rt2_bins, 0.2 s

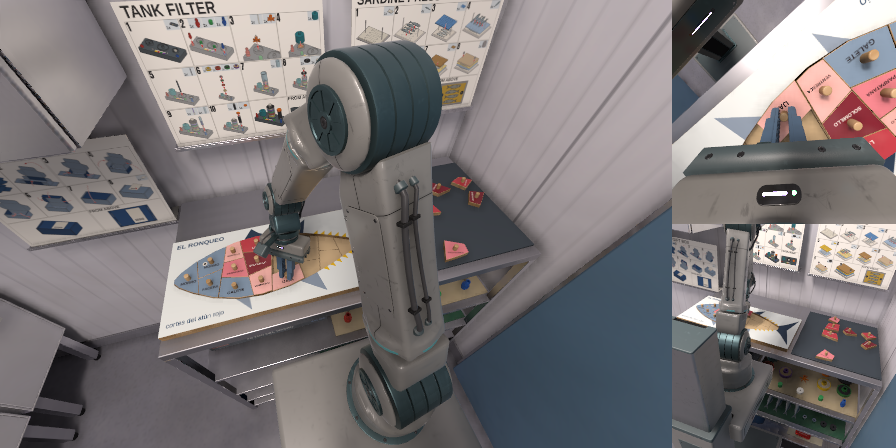R 374 148 44, -21 15 -97, 57 82 0, 11. Base. Head -17 49. Camera -2 127 641, 63 -19 -75, -29 -96 0

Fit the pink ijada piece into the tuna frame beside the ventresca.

0 128 128 128 128 128 128 188 128 128 128 128 128
